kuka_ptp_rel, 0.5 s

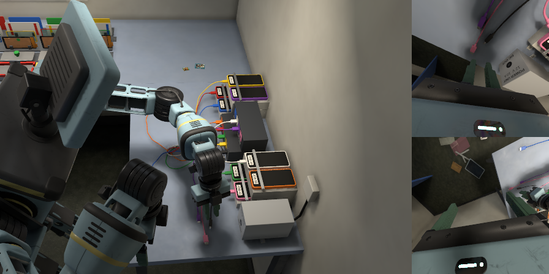R joints 149 48 -82 102 -60 114 -118, 420 -249 382, 0 0 -100, 0 100 0, 110. L joints 108 13 -78 80 79 -84 3, 571 -13 109, 12 -23 -97, 88 48 0, 21. Torso joints 405. Base. Camera 523 -656 1184, 0 67 -74, 100 7 7

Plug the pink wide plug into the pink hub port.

L: PTP_REL {A1 -4.09, A2 -3.82, A3 -1.85, A4 -4.54, A5 -0.69, A6 3.26, A7 -12.99}
